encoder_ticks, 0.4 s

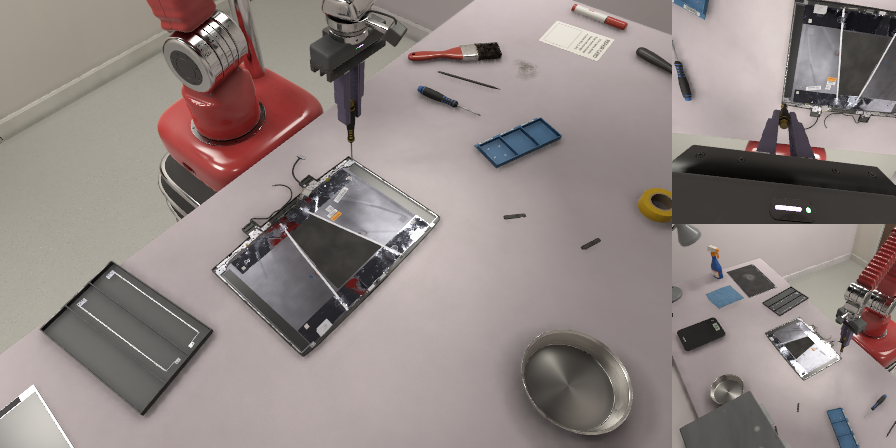R joints -12 -10 129 0 63 -165, 342 70 135, -4 -1 -100, -5 -100 1, 17. Camera 797 -412 720, -43 39 -82, 74 67 -6
1910,1932,3518,2049,2765,170,17

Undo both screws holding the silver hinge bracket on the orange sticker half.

1913,1925,3510,2055,2780,337,8
